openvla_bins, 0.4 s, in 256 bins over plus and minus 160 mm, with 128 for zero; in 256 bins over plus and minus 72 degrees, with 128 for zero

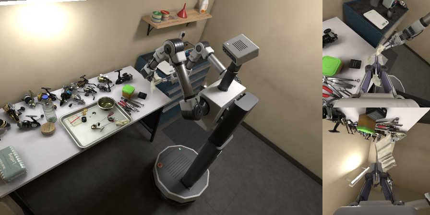R 22 -240 1669, -90 29 -33, 40 84 -36, 2. L -60 -254 1508, 18 -8 98, 98 8 -18, 2. Camera 1940, 21 -69 -70

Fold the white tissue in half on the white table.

149 124 130 139 146 109 0 131 152 143 149 141 137 0
